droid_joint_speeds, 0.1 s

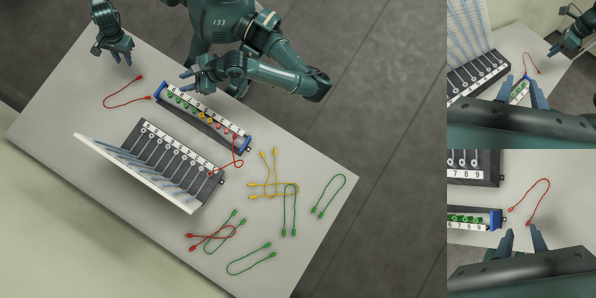R joints 138 43 -108 105 -62 85 41, 432 -162 214, 23 10 -97, 30 -95 -2, 34. L joints 134 57 -89 112 -58 63 9, 408 111 326, 45 -65 -62, -82 -57 1, 34. Torso joints 195. Base. Camera 615 403 1187, -11 -7 -99, -54 84 0

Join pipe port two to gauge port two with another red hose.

[-0.29, -0.23, -0.27, -0.41, 0.25, 0.29, 0.48, 0.69, 0.00, 0.00, 0.00, 0.00, 0.00, 0.00, 0.00, 0.69, 0.000, 0.000, 0.000, 0.00]
